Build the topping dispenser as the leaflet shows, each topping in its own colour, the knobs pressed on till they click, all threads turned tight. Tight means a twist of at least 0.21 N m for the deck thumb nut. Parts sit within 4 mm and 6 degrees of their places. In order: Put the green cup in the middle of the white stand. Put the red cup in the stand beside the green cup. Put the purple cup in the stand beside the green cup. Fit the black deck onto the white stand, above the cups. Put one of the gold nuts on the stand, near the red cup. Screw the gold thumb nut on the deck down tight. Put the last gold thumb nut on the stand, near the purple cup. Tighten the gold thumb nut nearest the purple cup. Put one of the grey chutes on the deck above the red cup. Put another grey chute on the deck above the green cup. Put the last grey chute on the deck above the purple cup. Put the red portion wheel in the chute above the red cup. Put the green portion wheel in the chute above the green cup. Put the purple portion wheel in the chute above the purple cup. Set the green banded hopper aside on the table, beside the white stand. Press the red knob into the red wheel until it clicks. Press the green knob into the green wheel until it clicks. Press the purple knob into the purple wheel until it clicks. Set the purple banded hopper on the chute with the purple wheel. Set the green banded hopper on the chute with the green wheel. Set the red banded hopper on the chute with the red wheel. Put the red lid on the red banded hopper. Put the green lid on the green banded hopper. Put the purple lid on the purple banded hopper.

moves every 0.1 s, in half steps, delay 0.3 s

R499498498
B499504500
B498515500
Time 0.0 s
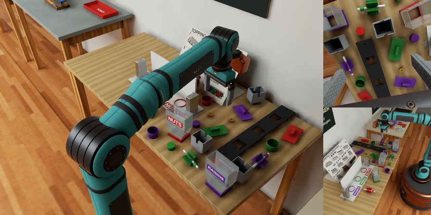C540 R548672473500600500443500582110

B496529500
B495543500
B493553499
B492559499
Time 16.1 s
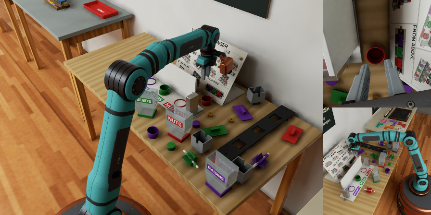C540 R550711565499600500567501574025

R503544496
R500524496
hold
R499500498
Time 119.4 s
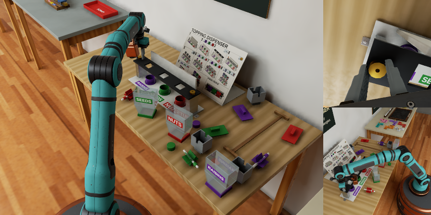C540 R462716628500600500594500465028

R498496496500560500500
R498496496500602500500
R498496496500628500500
R498496496500634500500
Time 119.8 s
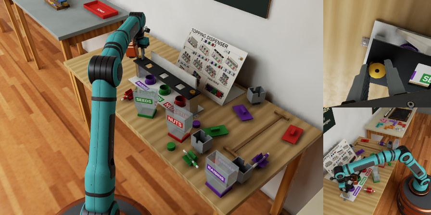C540 R462716628500600500591500459025

R498496496500634500500
R498496496500634500500
R498496496500634500500
R498496496500636500500
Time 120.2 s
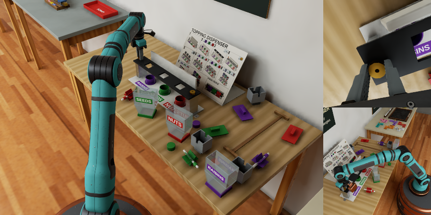C540 R462716628500600500538500407025

R498496496500636500500
R498496496500634500500
R498496496500634500500
R498496496500634500500
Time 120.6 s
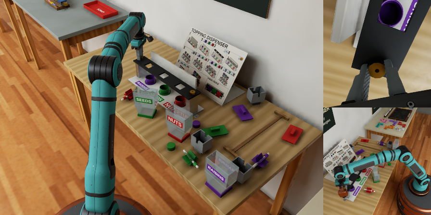C540 R462716628500600500456500410025

R498496496500636500500
R498496496500634500500
R498496496500634500500
R498496496500634500500
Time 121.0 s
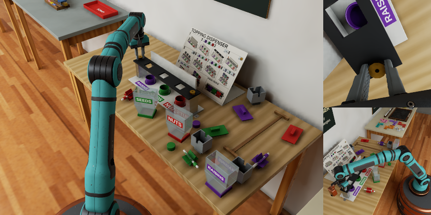C540 R462716628500600500404500472025

R498496496500636500500
R498496496500636500500
R498496496500636500500
R499496498500634500500
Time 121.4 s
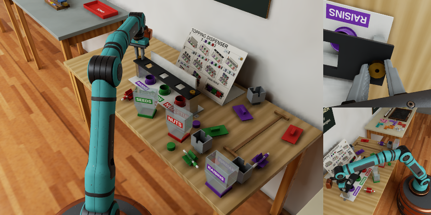C540 R462716628500600500415500553025

R499496498500634500500
R498496496500634500500
R498496496500634500500
R498496496500634500500
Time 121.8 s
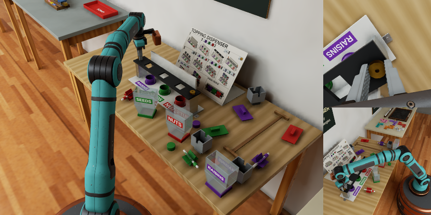C540 R462716628500600500473500596025

R498496496500634500500
R498496496500634500500
R498496496500634500500
R498496496500616500500
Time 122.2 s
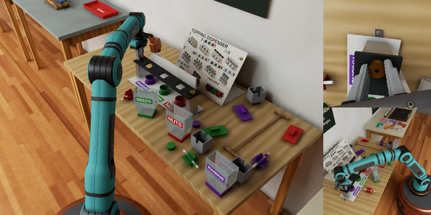C540 R462716628500600500553500585025

R498496496500574500500
hold
hold
hold
